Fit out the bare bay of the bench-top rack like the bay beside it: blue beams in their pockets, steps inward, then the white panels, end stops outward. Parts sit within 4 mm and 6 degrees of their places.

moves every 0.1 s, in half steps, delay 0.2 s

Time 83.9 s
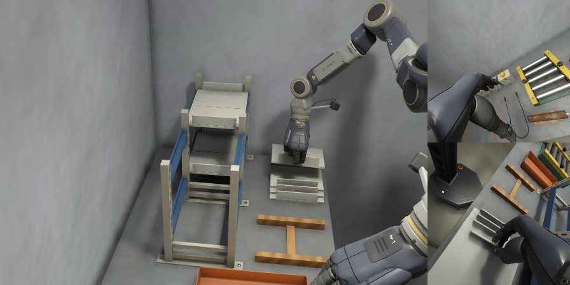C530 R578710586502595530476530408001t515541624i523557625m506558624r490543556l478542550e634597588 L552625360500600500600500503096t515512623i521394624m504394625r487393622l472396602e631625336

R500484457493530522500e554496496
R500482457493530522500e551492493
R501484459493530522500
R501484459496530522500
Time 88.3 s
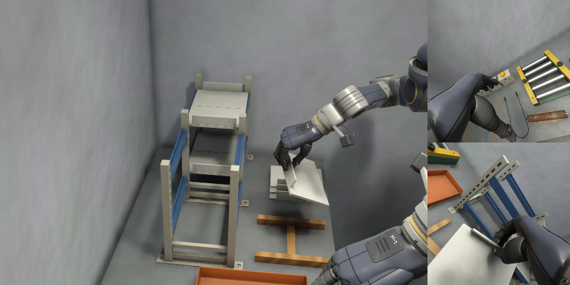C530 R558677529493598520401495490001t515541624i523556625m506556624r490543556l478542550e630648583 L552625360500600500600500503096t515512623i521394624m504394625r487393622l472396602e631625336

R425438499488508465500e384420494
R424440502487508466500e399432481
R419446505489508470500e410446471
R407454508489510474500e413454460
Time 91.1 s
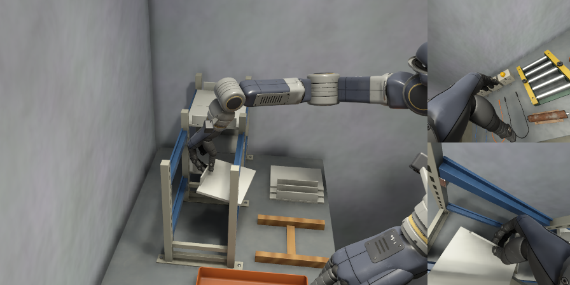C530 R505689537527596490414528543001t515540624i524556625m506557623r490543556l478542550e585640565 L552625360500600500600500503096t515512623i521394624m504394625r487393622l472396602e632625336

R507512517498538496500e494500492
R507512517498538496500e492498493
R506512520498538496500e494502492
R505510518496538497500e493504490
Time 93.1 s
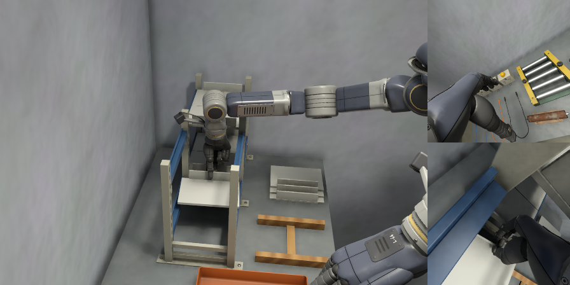C530 R507706556498590457510543590001t515540624i523556624m506557623r490543556l478542550e584647560 L552625360500600500600500503096t515512623i521394624m504394625r487393622l472396602e632625336

R504500498484514483500
R503504496486512487500
R502510499
R498508501
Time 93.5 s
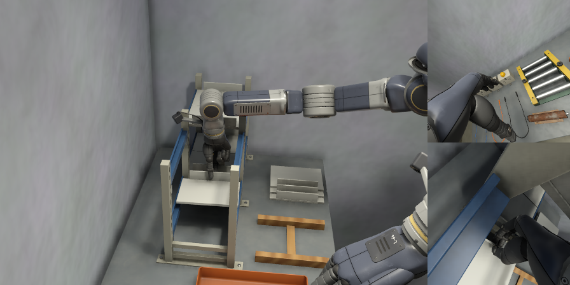C530 R507706555502587451519548586001t516540624i523556624m506557623r490543556l478542550e580644556 L552625360500600500600500503096t515512623i521394624m504394625r487393622l472396602e632625336

R496502502
R498502501500500504500
R504506500501500511500
R506504499506500508500
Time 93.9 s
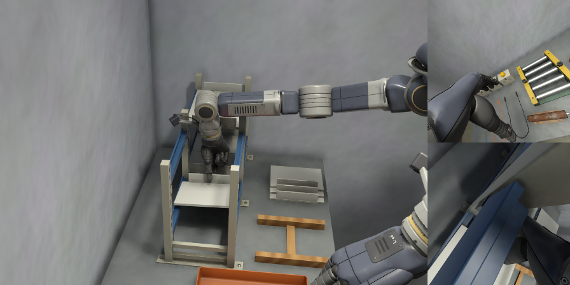C530 R506708555502587451520548585001t516540624i523556624m506557623r490543556l478542550e579645555 L552625360500600500600500503096t515512623i521394624m504394625r487393622l472396602e632625336

R505498497513500502500e502498504
R504496495517498498500
R504496495517498498500
R504498495511500499500
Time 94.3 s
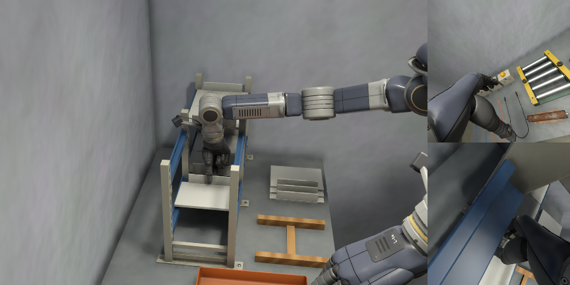C530 R506709555499590457518543589001t515540624i523556624m506557623r490543556l478542550e581646556 L552625360500600500600500503096t515512623i521394624m504394625r487393622l472396602e632625336

R504498498
hold
hold
hold
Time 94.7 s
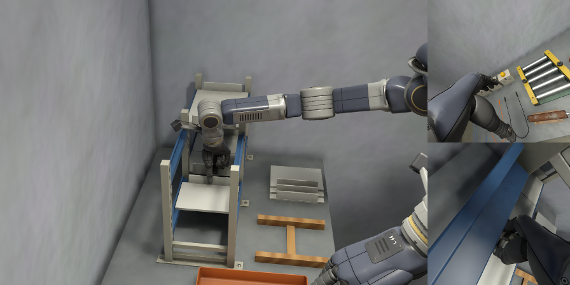C530 R506709554500593463518536591001t515541624i523556624m506557623r490543556l478542550e580646556 L552625360500600500600500503096t515512623i521394624m504394625r487393622l472396602e632625336

hold
hold
R504496500
hold
R504498500500500500500
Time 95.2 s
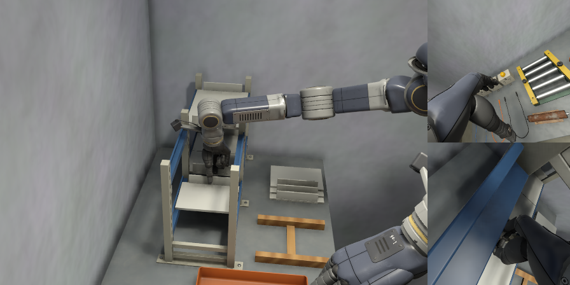C530 R506709554500593463518536591001t516541624i523556624m506557623r490543556l478542550e580646556 L552625360500600500600500503096t515512623i521394624m504394625r487393622l472396602e632625336

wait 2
Rt501508498i499495499m500498500
Rt500501500i500499500m500499500
Rt500499500i500501500m500501500
Rt500498500i500502500m500503500
Ri500502500
hold
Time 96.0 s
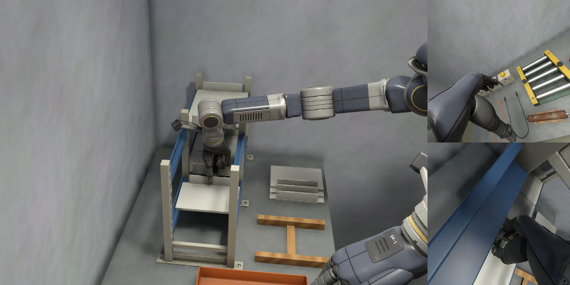C530 R507709554500593463518536591004t515539624i524557625m507558624r490543556l478542550e580646556 L552625360500600500600500503096t515512623i521394624m504394625r487393622l472396602e632625336

R503500501t500496500m500499500r500499502l500499501
Ri500501500m500500501l500499503
Rt500496500i500502500r500498506l501498506
Ri500502501m500501501r500499504l500499504
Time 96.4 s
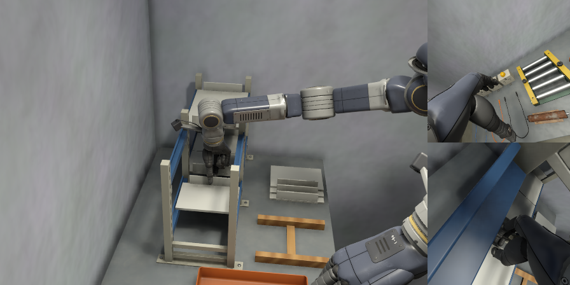C530 R507709554500593463518536591009t515535624i524559625m507560624r490542558l478541552e580646556 L552625360500600500600500503096t515512623i521394624m504394625r487393622l472396602e631625336

R504490500504498503500t500498500
R503472496510494506500m500501500r500500502l500500502
R502460487513492507500
R499468473512494505500r500500502
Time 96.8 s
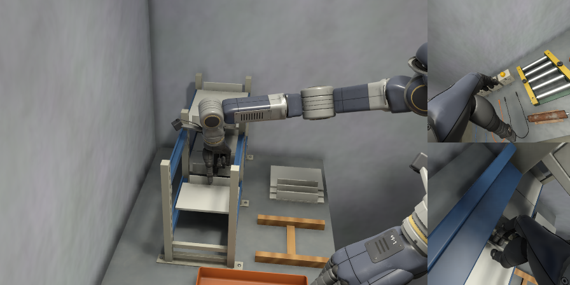C530 R507706554499594466516533593013t515533624i524561626m507561625r490541562l478540556e581646557 L552625360500600500600500503096t515512623i521394624m504394625r487393622l472396602e631625336

R495482457509496504500r500500502l501500502
R493494445505498502500r500500502
R497506447504500500500
R500524466r500499501l500499501e486502478
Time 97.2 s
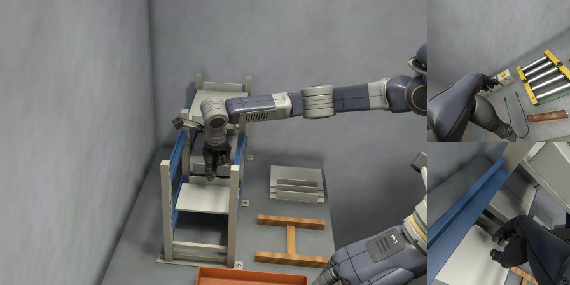C530 R505702546497596473512527596014t515532624i524561626m507562625r490541565l479540559e580646555 L552625360500600500600500503096t515512623i521394624m504394625r487393622l472396602e631625336

R501532488
R505526509
R506516520
R506506528
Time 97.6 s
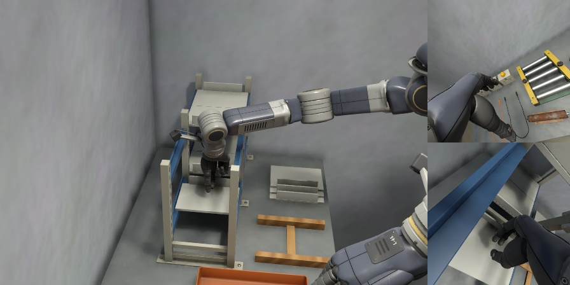C530 R505708542497597474512526596014t515532624i524561626m507561625r490540566l478539560e579647552 L552625359500600500600500503096t515512623i521394624m504394625r487393622l472396602e632625336

R506502533
R504502534m500502501
R505502531
R504500525m500503501
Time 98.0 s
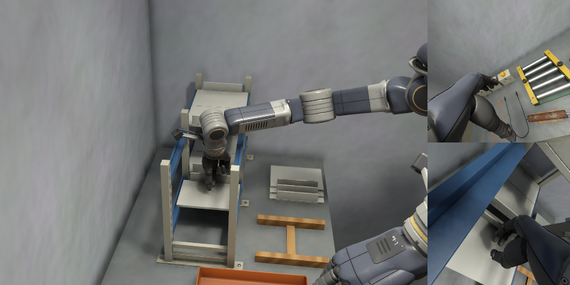C530 R506708547497597475512526596013t515532624i524561626m507560625r490540566l478539560e580647555 L552625359500600500600500503096t515512623i521394624m504394625r487393622l472396602e632625336

R505500518
R504500512
hold
hold
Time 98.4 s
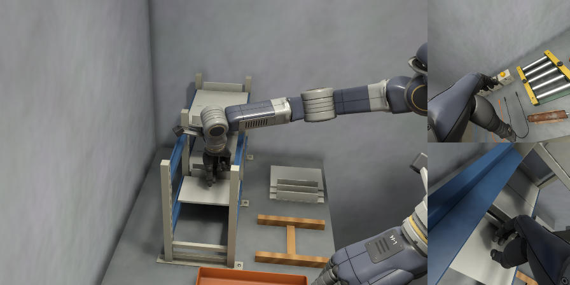C530 R506708551497597474512526596014t515532624i524561626m506561625r490540566l478539560e581647556 L552625360500600500600500503096t515512623i521394624m504394625r487393622l472396602e631625336

R503474496t500499500i500501500m499504501
R502444492500498500500
R499416485500490500500m500501500e492464511
R498402479500482500500m501499500e490456512
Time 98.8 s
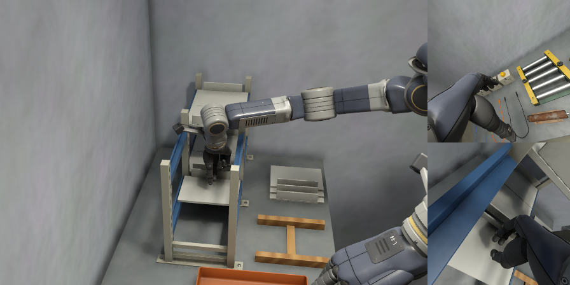C530 R506703550497597475511526596016t515532624i524562626m506564626r490540566l478539560e581646557 L552625360500600500600500503096t515512623i521394624m504394625r487393622l472396602e631625336

R499404476500472500500e490456512
R499416476500464500500m500499500e494462510
R498422479500462500500e493462508
R498424479501462502500
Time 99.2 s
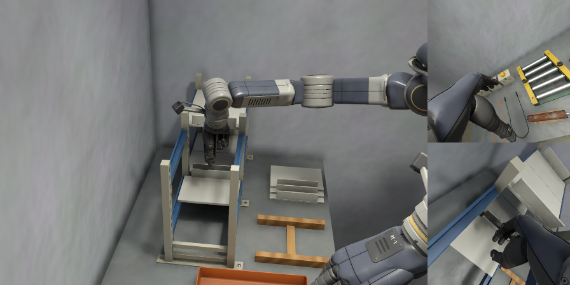C530 R505683545502597475492525596016t515532624i524562626m507563626r490540566l478539560e580637560 L552625360500600500600500503096t515512623i521394624m504394625r487393622l472396602e632625336

R503428480501462502500
R508434485502462499500
R519446490502464499500
R529460496501464502500
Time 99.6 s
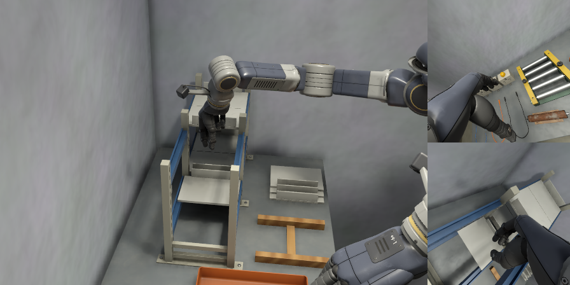C530 R506667541509597478465524591016t515532624i524562626m506563626r490540566l478539560e580630562 L552625360500600500600500503096t515512623i521394624m504394625r487393622l472396602e632625336

R539472502501462502500e532496535
R548482506500462500500e538498538
R552488509500462500500e543504538
R555492509500462500500e546512536
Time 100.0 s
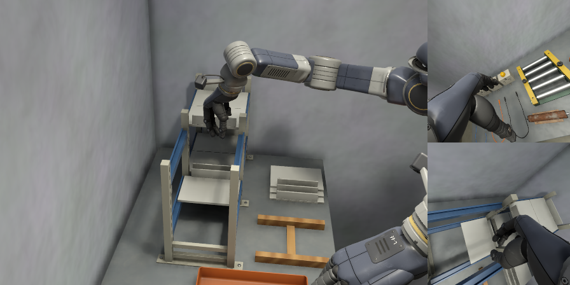C530 R514661541514597482441523577016t515532624i524562626m506563626r490540566l478539560e586628570 L552625360500600500600500503096t515512623i521394624m504394625r487393622l472396602e632625336

R555492509501464502500e551512536
R553494510501464502500
R554498512500462500500
R550502514498462501500
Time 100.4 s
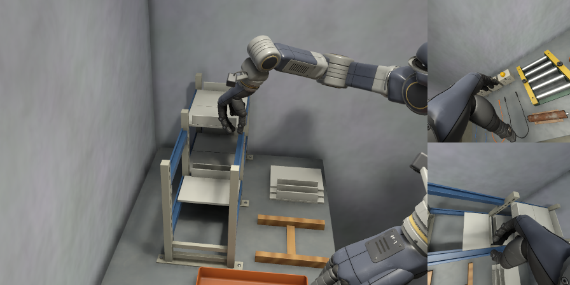C530 R525659543517598487421521558016t515532624i524562626m506563626r490540566l478539560e598631578 L552625360500600500600500503096t515512623i521394624m504394625r487393622l472396602e631625336

R549504515498462501500
R547508516500462500500
R545512517501464502500e557516517
R543516518501464502500
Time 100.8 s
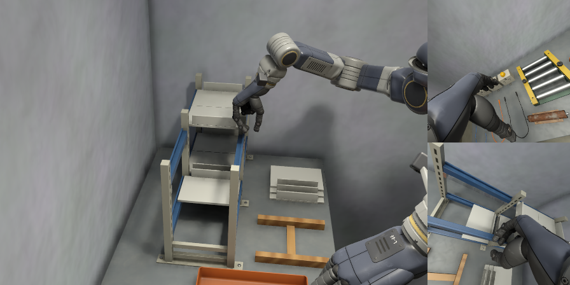C530 R536660546520598493408521533016t515532624i524562626m506563626r490540566l478539560e610636583 L552625360500600500600500503096t515512623i521394624m504394625r487393622l472396602e631625336

R542518519501462502500
R540522520498462501500
R539526522498462501500
R537530523501462502500
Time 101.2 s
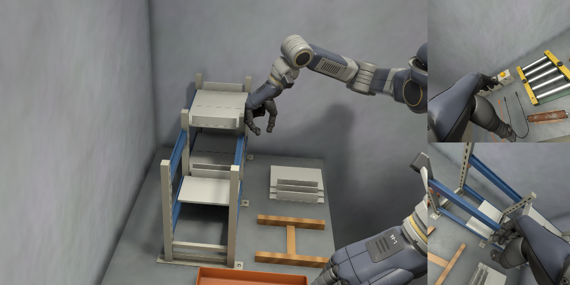C530 R544664550519598498402520506016t515532624i524562626m506563626r490540566l478539560e623641585 L552625360500600500600500503096t515512623i521394624m504394625r487393622l472396602e631625336

R534534525501462502500
R532536526500462500500e549524494
R532536526498464501500e545520492
R533538528499464503500e542522489
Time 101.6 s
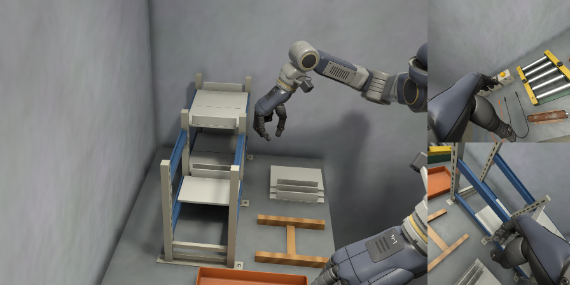C530 R552672556518598504404519478016t515532624i524562626m506563626r490540566l478539560e634647584 L552625360500600500600500503096t515512623i521394624m504394625r487393622l472396602e631625336

R532538526499462503500
R533538528501462502500
R533538528500462500500
R532538526500462500500
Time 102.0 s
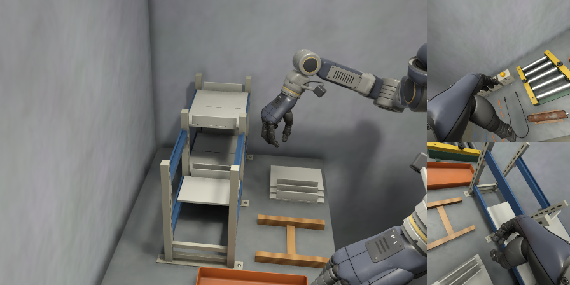C530 R558680562515599508414517452016t515532624i524562626m506563626r490540566l478539560e643652581 L552625360500600500600500503096t515512623i521394624m504394625r487393622l472396602e631625336

R532538526499462503500
R532538526499462503500
R532538526498462501500e514500497
R533538528500462500500
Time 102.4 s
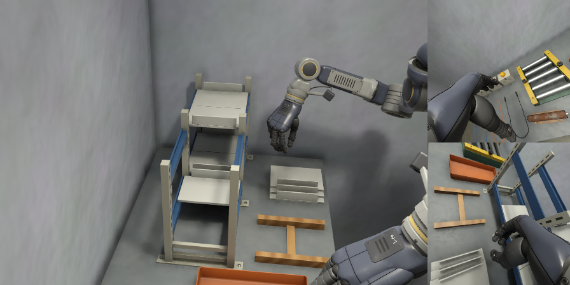C530 R565689568511599511431516430016t515532624i524562626m506563626r490540566l478539560e648655578 L552625360500600500600500503096t515512623i521394624m504394625r487393622l472396602e631625336

R531538529500462500500
R530538527498462501500
R532540526499462503500
R532544526501462502500
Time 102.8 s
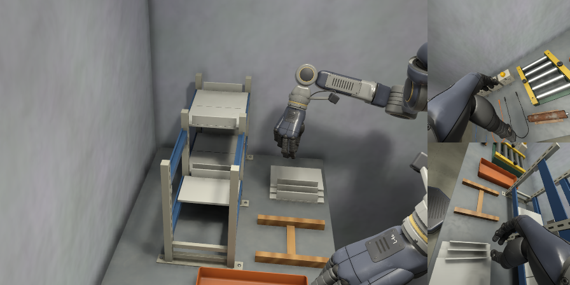C530 R571698574507599513453515413016t515532624i524562626m506563626r490540566l478539560e650655578 L552625360500600500600500503096t515512623i521394624m504394625r487393622l472396602e631625336

R529556525500462500500
R525564521498464501500
R516566514498472501500e490506498
R510558506500482500500
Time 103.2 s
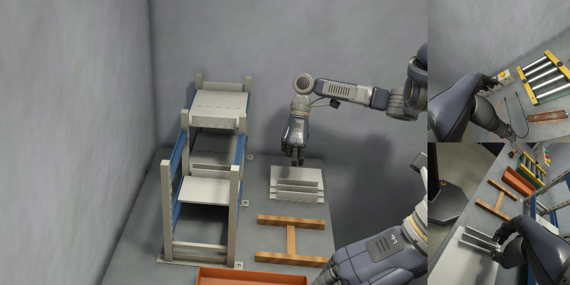C530 R577710579503599513479513403016t515532624i524562626m506563626r490540566l478539560e649657577 L552625360500600500600500503096t515512623i521394624m504394625r487393622l472396602e631625336

R505534502502490499500
hold
hold
hold
